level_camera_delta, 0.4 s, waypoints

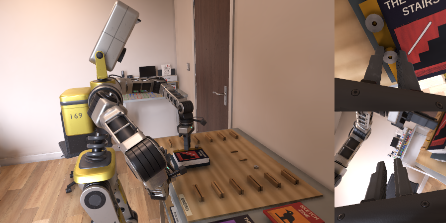R -28 457 945, 13 -19 97, 57 82 8, 13. L 75 519 1149, 0 100 0, -39 0 -92, 21. Base. Camera 604, -1 27 96, 100 5 0

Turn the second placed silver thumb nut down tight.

R500500501 L500500500500489500515 B500500500
